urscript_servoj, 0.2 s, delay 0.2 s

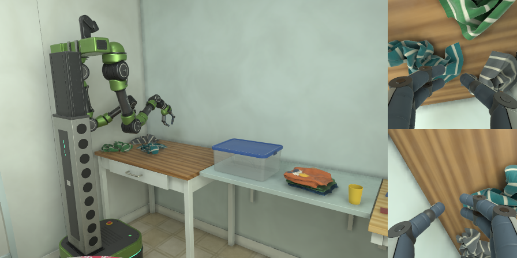R joints -19 12 108 -26 -70 -147, 619 -101 1002, 28 0 -96, -93 26 -27, 22, tips 0 -20 146, 12 19 146, -12 19 147. L joints -23 -1 123 -48 -107 -98, 469 158 977, 24 0 -97, 25 97 6, 22, tips 0 20 145, 12 -19 147, -12 -18 147. Torso joints 677. Base. Camera -900 -1712 1400, 73 65 -20, 66 -75 -2
servoj([-0.3246, 0.2149, 1.8784, -0.4565, -1.2267, -2.5731]) # right
rq_move(210) # right
set_thumb([0.000, -0.020, 0.146]) # right
set_index([0.012, 0.019, 0.146]) # right
set_middle([-0.012, 0.019, 0.147]) # right
servoj([-0.3928, -0.0196, 2.1408, -0.8310, -1.8731, -1.7181]) # left
rq_move(211) # left
set_thumb([0.000, 0.020, 0.145]) # left
set_index([0.012, -0.019, 0.147]) # left
set_middle([-0.012, -0.018, 0.147]) # left
set_torso([0.677])
set_base([0.000, 0.000, 0.0000])

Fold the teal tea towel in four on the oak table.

servoj([-0.3702, 0.3273, 1.5589, -0.3649, -1.0838, -2.6482]) # right
rq_move(218) # right
set_thumb([0.000, -0.018, 0.145]) # right
set_index([0.012, 0.018, 0.146]) # right
set_middle([-0.012, 0.017, 0.146]) # right
servoj([-0.3056, 0.0091, 1.9748, -0.7728, -1.8095, -1.6913]) # left
rq_move(215) # left
set_thumb([0.000, 0.019, 0.145]) # left
set_index([0.012, -0.018, 0.147]) # left
set_middle([-0.012, -0.017, 0.147]) # left
set_base([0.000, 0.000, 0.0001])
